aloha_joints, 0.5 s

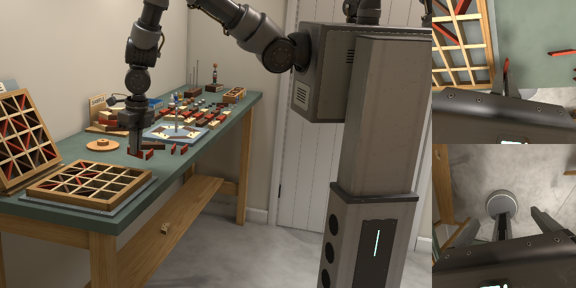R joints 134 21 -99 129 -67 36 -158, 367 -120 303, 0 0 -100, 0 -100 0, 110. L joints 10 128 -85 121 -13 5 -42, 97 658 78, 1 4 -100, 72 -69 -2, 6. Torso joints 772. Base. Camera -1171 665 505, 93 -18 -30, -18 -98 5
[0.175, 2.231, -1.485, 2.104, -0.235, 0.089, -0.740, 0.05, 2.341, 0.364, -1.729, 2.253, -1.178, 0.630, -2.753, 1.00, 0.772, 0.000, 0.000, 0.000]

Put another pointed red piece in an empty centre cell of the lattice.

[0.375, 2.224, -1.833, 1.843, -0.168, 0.249, -0.187, 0.00, 2.341, 0.364, -1.730, 2.253, -1.179, 0.629, -2.755, 1.00, 0.772, 0.000, 0.000, 0.000]
